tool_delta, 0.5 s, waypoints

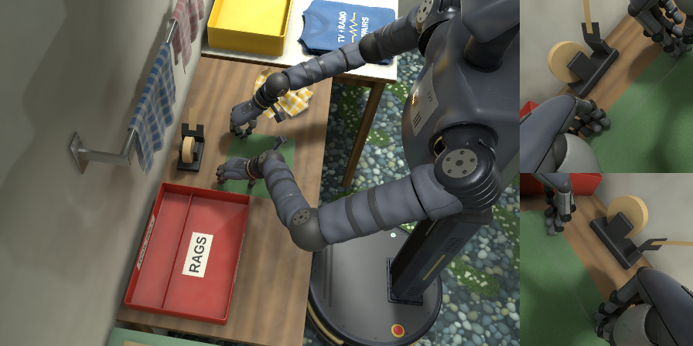R -10 1297 985, 0 100 0, -97 0 -26, 0, tips 14 40 124, 21 52 126, 3 53 126, -13 51 122, -28 53 109. L -22 1301 817, -3 100 2, 88 3 -47, 64, tips 14 -7 125, 21 -86 126, 4 -86 125, -13 -87 122, -28 -89 109. Base. Camera 2099, 3 84 54, 100 -3 0

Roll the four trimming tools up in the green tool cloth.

R500500500t500504499i500496499m500496498r500501500l500501500 L501500502500500499501t500500500i500501500m500501500r500500500l500501500
